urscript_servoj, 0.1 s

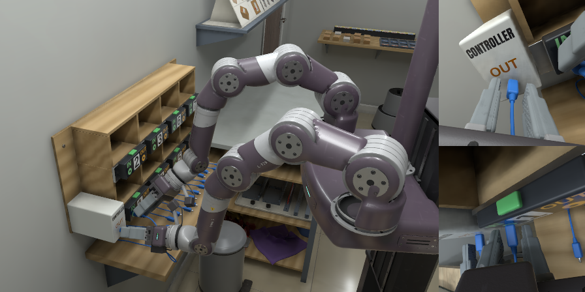R joints -4 60 31 78 -29 -41 63, 597 -81 155, 68 36 -63, -21 -74 -64, 26. L joints -24 80 41 47 14 -72 139, 614 2 148, 98 -17 -11, -21 -77 -61, 30. Torso joints 953. Base. Camera 325 837 902, 5 -87 -48, -100 -7 3
servoj([-0.0717, 1.0516, 0.5382, 1.3561, -0.5014, -0.7107, 1.1034]) # right
rq_move(185) # right
servoj([-0.4154, 1.3964, 0.7158, 0.8214, 0.2499, -1.2574, 2.4339]) # left
rq_move(174) # left
set_torso([0.953])
set_base([0.000, 0.000, 0.0000])

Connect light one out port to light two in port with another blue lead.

servoj([-0.0701, 1.0417, 0.5430, 1.3664, -0.4984, -0.7150, 1.0991]) # right
servoj([-0.4205, 1.3817, 0.7316, 0.8362, 0.2549, -1.2731, 2.4366]) # left
set_base([0.000, 0.000, 0.0001])
